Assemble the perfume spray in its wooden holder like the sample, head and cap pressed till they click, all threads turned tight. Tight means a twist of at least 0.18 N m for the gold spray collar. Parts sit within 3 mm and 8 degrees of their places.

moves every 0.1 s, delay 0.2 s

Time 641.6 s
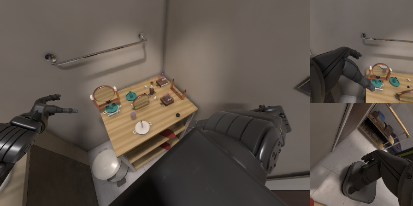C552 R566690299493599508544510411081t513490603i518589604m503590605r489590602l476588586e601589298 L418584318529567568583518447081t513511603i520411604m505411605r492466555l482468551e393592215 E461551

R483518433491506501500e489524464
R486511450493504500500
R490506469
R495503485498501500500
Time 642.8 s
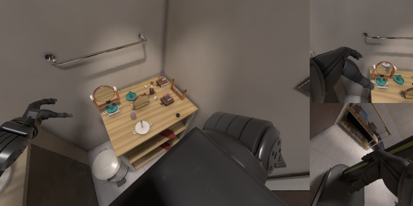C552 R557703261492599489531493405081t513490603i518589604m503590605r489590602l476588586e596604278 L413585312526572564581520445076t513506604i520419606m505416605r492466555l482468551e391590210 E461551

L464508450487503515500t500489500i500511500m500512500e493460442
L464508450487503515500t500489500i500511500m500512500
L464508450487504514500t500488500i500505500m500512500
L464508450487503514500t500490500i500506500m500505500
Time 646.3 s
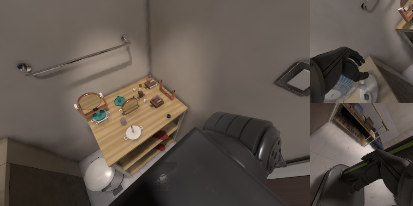C552 R558703261492599490531493405081t513490603i518589604m503590605r489590602l476588586e595604280 L360598243470595511552526419027t513480604i520441605m505441605r492466556l483467550e406533150 E461551

B511476430
B512475425
B512474422
B512473419
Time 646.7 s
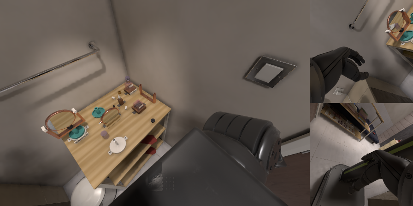C552 R558703261492599490531493405081t513490603i518589604m503590605r489590602l476588586e596604279 L360599242470595511552526419027t513480604i520441605m505441605r492466556l483467550e405533153 E461551

B513472418
B513472417
B512472418
B512473420
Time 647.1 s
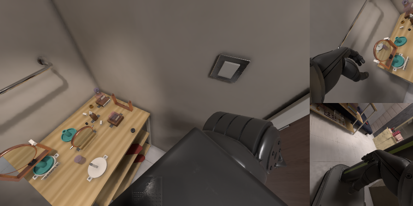C552 R558703261492599490531493405081t513490603i518589604m503590605r489590602l476588586e594604280 L360599242470595511552526419027t513480604i520441605m505441605r492466556l483467550e407533148 E461551

B512474423
B512475426
B511477431
B510479437
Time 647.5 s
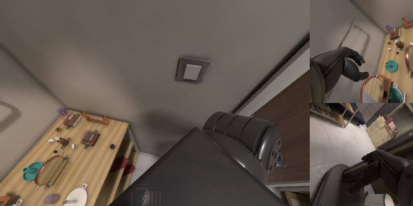C552 R558703261492599490531493405081t513490603i518589604m503590605r489590602l476588586e594604279 L360598242470595511552526419027t513480604i520441605m505441605r492466556l483467550e406533148 E461551

B509481443
B508483450
B507486458
B505489467
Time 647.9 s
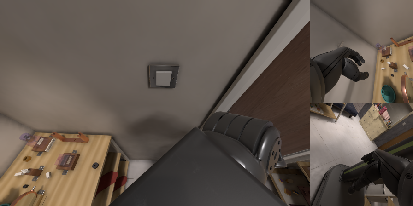C552 R558703261492599490531493405081t513490603i518589604m503590605r489590602l476588586e595604279 L360598242470595511552526419027t513480604i520441605m505441605r492466556l483467550e406533149 E461551

B504492476
B502495485
hold
hold
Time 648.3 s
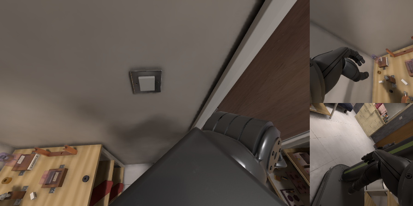C552 R557703261492599490531493405081t513490603i518589604m503590605r489590602l476588586e595604278 L360598242470595511552526419027t513480604i520441605m505441605r492466556l483467550e405533151 E461551

hold
hold
hold
hold
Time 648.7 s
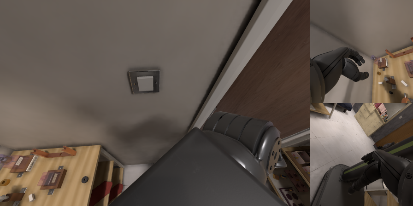C552 R558703261492599490531493405081t513490603i518589604m503590605r489590602l476588586e596604279 L360598242470595511552526419027t513480604i520441605m505441605r492466556l483467550e405533153 E461551

R501502500 L501501500
R500507500e500508500 L501507500e500508500
R500516500e500516500 L501516500e500516500
R500524500e499524500 L500524500e499524500
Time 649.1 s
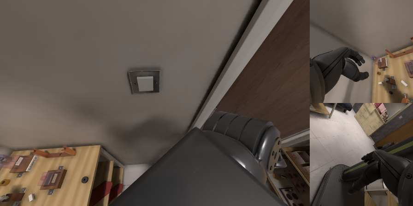C552 R558703261492599490531493405081t513490603i518589604m503590605r489590602l476588586e596604279 L360598242470595511552526419027t513480604i520441605m505441605r492466556l483467550e405533152 E461551

R500529500e497527499 L500529500e499528500
R500528500e498527499 L500528500e499527500
R500527500e499526500 L501527500e499526500
R501526500e500525500 L501525500e500525500
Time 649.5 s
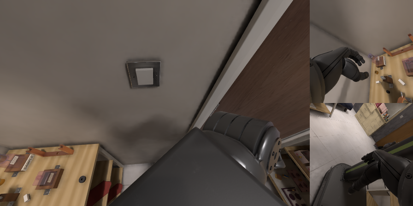C552 R557704261492599490531493405081t513490603i518589604m503590605r489590602l476588586e595604278 L360600242470595511552526419027t513480604i520441605m505441605r492466556l483467550e405533153 E461551

R501526500e500525500 L501524500e500525500
R501525500e500525500 L501524501e500525500
R500524500e501524500 L501524500e500524500
R500520500e503522501 L501520500e501522500
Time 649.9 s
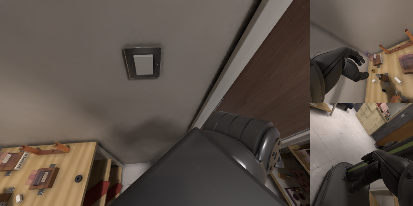C552 R558705261492599490531493405081t513490603i518589604m503590605r489590602l476588586e595604278 L360600242470595511552526419027t513480604i520441605m505441605r492466556l483467550e404533153 E461551

R500513500e504516501 L501513500e502516499
hold
hold
hold
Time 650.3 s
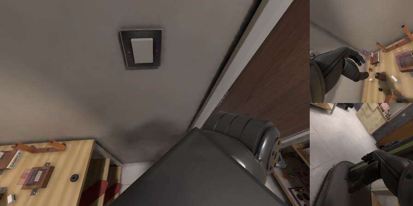C552 R558703261492599490531493405081t513490603i518589604m503590605r489590602l476588586e596604279 L360599242470595511552526419027t513480604i520441605m505441605r492466556l483467550e405533153 E461551

L500500500
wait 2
E508500
E529500
E560500
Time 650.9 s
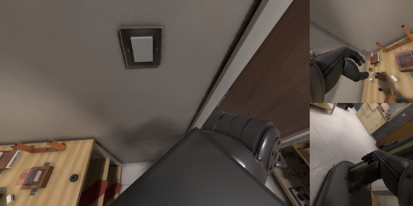C552 R558703261492599490531493405081t513490603i518589604m503590605r489590602l476588586e596604279 L360599243470595511552526419027t513480604i520441605m505441605r492466556l483467550e405533153 E461551

E593500
E622500
E643500
E653500
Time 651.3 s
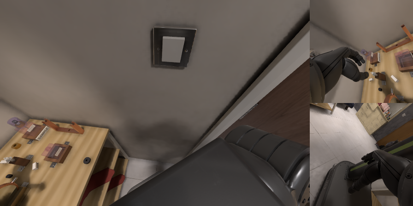C552 R563703245489599492505493400081t513490603i518589604m503590605r489590602l476588586e604604252 L367599279474595519529526408027t513480604i520441605m505441605r492466556l483467550e387533181 E476551

E652500
E640500
E619500
E588500
